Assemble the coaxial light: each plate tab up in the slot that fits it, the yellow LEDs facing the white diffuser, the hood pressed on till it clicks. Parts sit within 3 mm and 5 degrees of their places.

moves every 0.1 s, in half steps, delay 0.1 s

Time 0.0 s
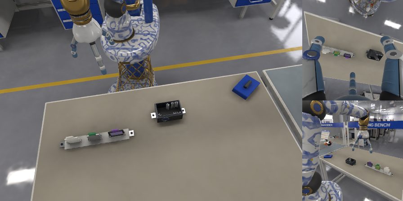C559 R446627373499600500600501490142t500418647i571541647m429541647e446563454

hold
B503505500
B510516500
B517528500
B522537500
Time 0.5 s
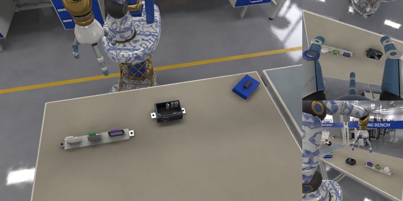C559 R450626370499600500600501490142t500418647i571541647m429541647e448563452

B523538500
B519531500
B512519500
hold
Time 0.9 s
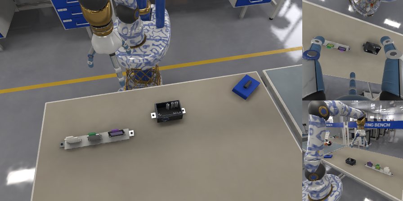C559 R464627360499600500600501490142t500418647i571541647m429541647e462563442

hold
hold
hold
R490508493500506500500t500503500i497499500m503499500
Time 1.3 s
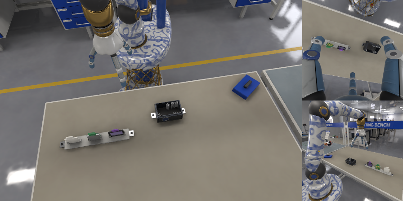C559 R464627360499600500600501490142t500418647i571541647m429541647e464563441

R478518484500514500500t500509500i493496500m507496500
R465530472500524500500t500512500i490494500m510494500
R457540463500532500500t500510500i491494500m509494500
R450544459500536500500t500507500i491495500m509495500
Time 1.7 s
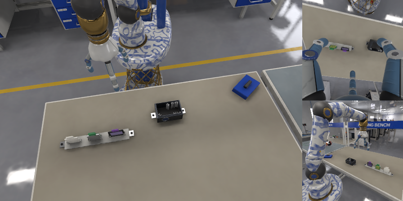C559 R459631355499600501598501478127t500429647i562536647m438536647e461564437

R446546458500536500500t500506500i491495500m509495500
R446546458498536499500t500505500i491495500m509495500
R446546458498538499500t500506500i491495500m509495500
R446546458499538502500t500507500i491495500m509495500
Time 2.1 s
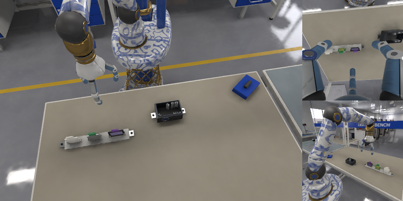C559 R448641347500600501588500453106t500436647i551530647m449530647e456568428

R446546458499536502500t500508500i491494500m509494500
R446546458497536501500t500508500i490494500m510494500
R446546458498538499500t500508500i490494500m510494500
R448546458498538499500t500508500i490494500m510494500
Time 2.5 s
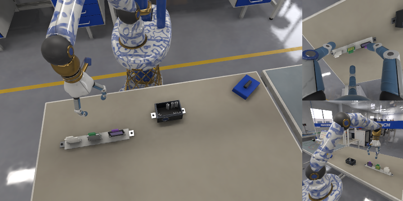C559 R437651338500600501572501431082t500446647i541523647m459523647e450575418

R446548458499536502500t500508500i489494500m511494500
R446546458499536502500t500510500i489494500m511494500
R446546458497538501500t500512499i489494499m511494499
R446546458497538501500t500512499i489493499m512493499
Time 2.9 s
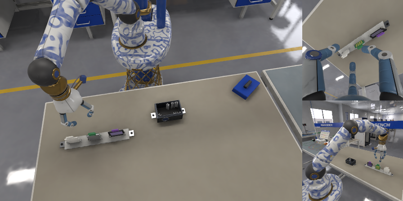C559 R425660329500600501551501414056t500457647i528516647m472516647e445584407

R446546458498538499500t500513500i490494500m510494500
R448546458498536499500t500512500i496498500m504498500
R451544461497534501500t500511500i496498500m504498500
R462534469499526502500t500503499i495498498m505497498
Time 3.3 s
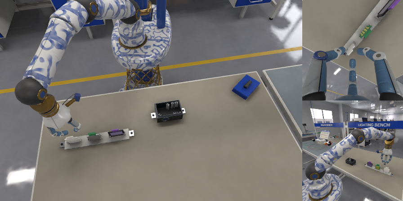C559 R414670320501600501526500404031t500473647i519511647m482511647e440597398

R472524476499518502500t500510495i482490491m517490491
R485512489497510501500t500504500i499500500m501500500
Rt500502501i504502502m496502502
Rt500499503
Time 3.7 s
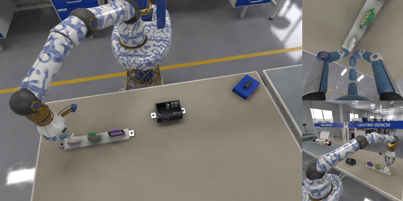C559 R409675316500600500515500401013t500481645i510506644m490506644e438607392

R501498498500500500500t500503499i497498498m503498498
R501500498t500512494i484490491m516491491
Rt500501500i502501501m498501501
R501500503
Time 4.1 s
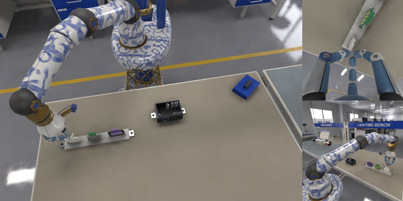C559 R409675316500600500515500401003t500487643i507504642m493504642e438607392

R501510503t500494504
R503522503
R505530504
R505532504
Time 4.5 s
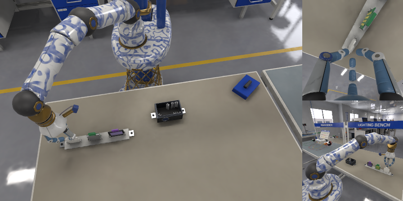C559 R410678317500600500515500401022t500481647i516509646m484509646e438606392

R501530503
R499526502t500503500i498499500m502499500
R500516500t500506500i496498500m504498500
hold
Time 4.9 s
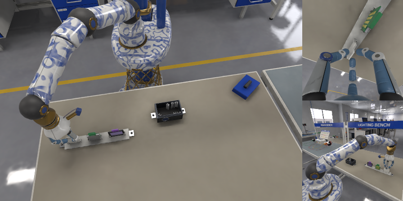C559 R410684317500600500515500401020t500482647i516509647m484509647e438607392

Rt500506500i496498500m504498500
Rt500506500i496497500m504498500
Rt500506500i496497500m504498500
Rt500500499i495497500m502499500
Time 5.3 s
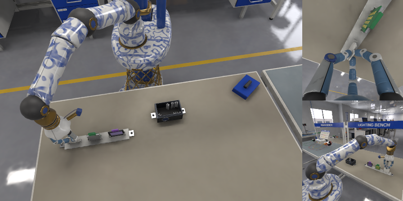C559 R410684317500600500515500401009t500489647i512507647m488507647e438607392

Ri494497499m500500499
Rt500500499i494496499
Rt500507497i495497497m506496497
Rt500514494i489493492m514491493
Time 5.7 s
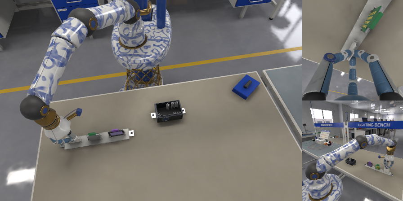C559 R410684317500600500515500401007t500488647i507505647m489507646e438607392

Rt500519490i483488486m520488487
Rt500519490i483487486m518488487
R500496500m516488488
R500480500t500517490i484486487
R500456500500502500500m516487488
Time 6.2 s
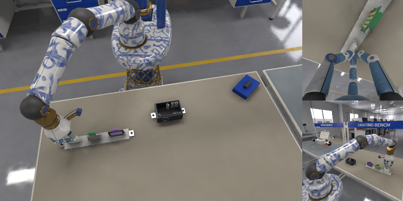C559 R410684317500600500515500401001t500491646i506505646m494505645e438607392

R500428500500512500500
R504414501500522500500
R524422510500530500500
R551442518500536500500i485485487m515487488
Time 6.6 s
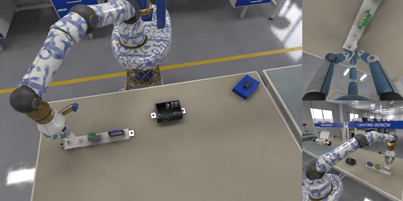C559 R411671317500600500506500400000t500491646i506505646m494505645e439604393

R578470525503540499500
R595492530503540499500
R601502532503538499500
R604502535500538500500
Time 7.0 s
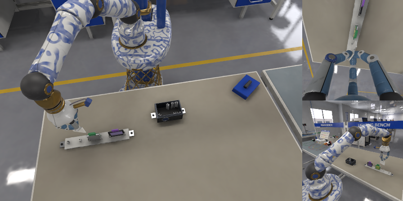C559 R425663322500600500479500402000t500491646i506505646m494505645e448591399

R602502535500538500500i486484487m514486488
R602502535501538498500
R605502533503538499500
R605502533503540499500
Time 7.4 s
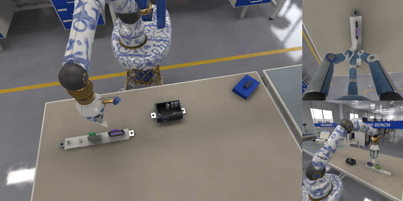C559 R447664329499600499453499412000t500490647i506504646m494505645e459580407

R603502533501540498500
R604502535501540498500
R604502535501538498500t500519489i488484488m517489487
R604502535503538499500
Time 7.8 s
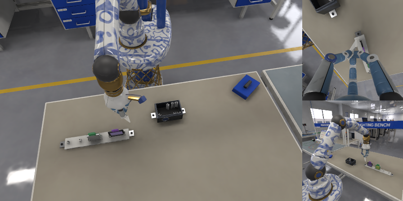C559 R466665335500600499433499426000t500490647i506504645m495504644e469575413

R602502535503538499500i482490486m516490488
R603502533500540500500
R603502533500540500500m510489491
R604502535503538499500t500514491i478493486
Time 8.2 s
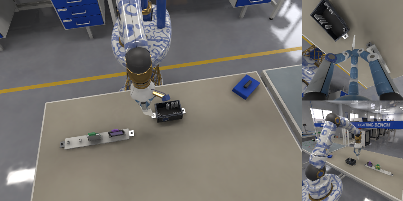C559 R490665343500600500413499451000t500494645i509500645m501504641e478573417

R600502534501536498500t500514492
R593504530501536498500t500499501i497504501m492500505
R578502525500530500500t500502501i495503501m494498505
R555502518500520500500t500503501m495498505
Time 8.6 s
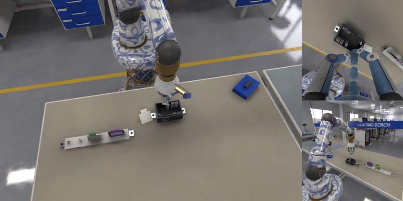C559 R511666349500600500403500476000t500493646i510500646m500505642e486572420

R528500511501510498500i493500499m499497502
R509500505501504498500t500507497i490497495m504495497
Rt500506497i491497496m503495497
hold
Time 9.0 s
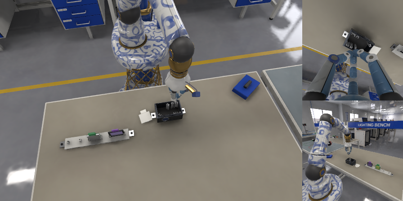C559 R519666352500600500401500486000t500493648i509503648m496505647e489573421

Rm503495498
Rm503496498
Rt500494502i502503501m493501503
Rt500472506i519513506m475512507
Rt500446505i543527505m450527506
Rt500439499i555533499m445531499
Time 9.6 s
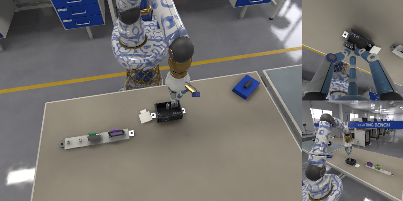C559 R519666352500600500401500486027t500477652i518509652m482511651e489573421

Rt500459495i544526494m457524494
Rt500475493i526515492m475514492
Rt500488496i512507495
Rt500492498m495503498
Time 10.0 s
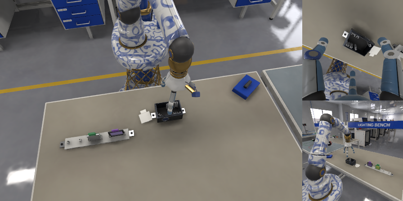C559 R519666352500600500401500486140t500423648i567539648m432539648e489573421

Rt500496499
R497500501500498500500t500509500i496498500m504497500
R491502501500490500500t500513500i491495500m510494500
R482502503500482500500t500511499i490494500m510494500
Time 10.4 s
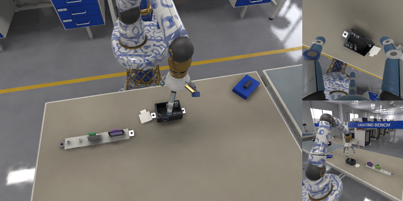C559 R518666352500600500401500484140t500423648i568539647m432539647e489572421

R474504502500474500500t500502500i498499501m502499501
R470504503502466501500t500510502i484491503m516491503
R465506504502462501500t500498500i497499500m502499500
R465506506502462501500t500499499i500500498m500500498
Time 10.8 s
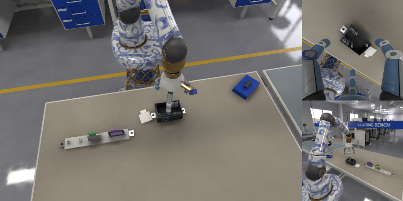C559 R513667353500600501407500464114t500434648i556532649m444532649e486572421

R465506506501464498500t500499499i501501499m500500499
R465506504502464501500t500517501i482489500m520489500
R465506504502462501500t500502500i499499500m501499500
R465506504502462501500t500497499i506503499m494504499
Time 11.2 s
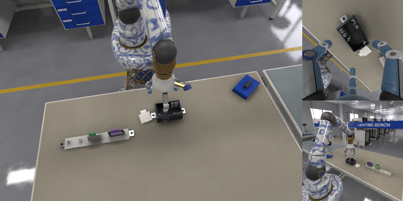C559 R506669354500600502420501441098t500440648i549528648m452528648e482571422

R465506506502462501500
R465506504502464501500t500496499
R465506504502464501500i502501499
R463506505500462500500
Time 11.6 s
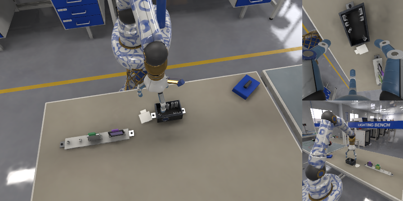C559 R498670355499600503439502421119t500432647i559534647m442534647e479570422

R465506506499462502500
R465508506501464503500
R465510504501464503500
R465512504502462501500
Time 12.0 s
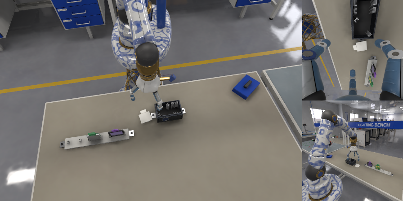C559 R491672356497600503463502407120t500432647i559534647m442534647e476569423

R467512504502462501500
R465516504501464503500
R463518505499464502500
R465520506499462502500
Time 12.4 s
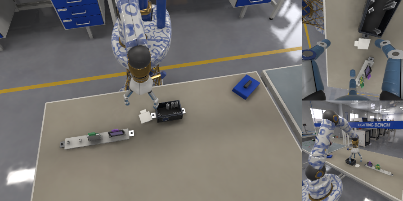C559 R483675357496600503489503401120t500432647i559534647m442534647e473569422

R465522506499462502500
R467524504501464503500
R467524504501466503500
R469522505499470502500
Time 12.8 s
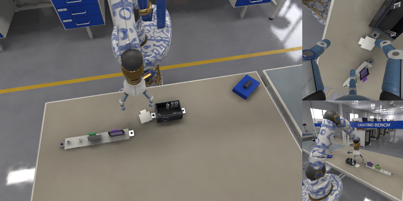C559 R476680358494600502516503401120t500432647i559534647m442534647e470570422

R476516503500476500500
R485510501500484500500
hold
hold
